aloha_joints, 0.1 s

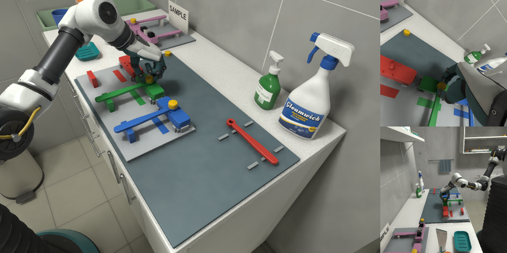R joints 30 1 84 -23 -86 39, 566 -304 80, 0 1 -100, 73 -68 -1, 16, tips 16 31 124, 24 62 125, 6 63 125, -10 40 64, -21 39 58. Torso joints 449. Base. Camera 43 -618 485, 66 22 -71, 35 -93 4
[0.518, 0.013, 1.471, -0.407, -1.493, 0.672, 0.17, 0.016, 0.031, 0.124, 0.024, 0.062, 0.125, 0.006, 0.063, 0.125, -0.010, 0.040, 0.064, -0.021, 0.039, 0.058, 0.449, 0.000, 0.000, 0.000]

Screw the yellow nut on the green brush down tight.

[0.516, 0.012, 1.460, -0.412, -1.486, 0.684, 0.01, 0.017, 0.049, 0.118, 0.023, 0.055, 0.122, 0.006, 0.055, 0.121, -0.010, 0.040, 0.061, -0.020, 0.039, 0.055, 0.449, 0.000, 0.000, 0.000]
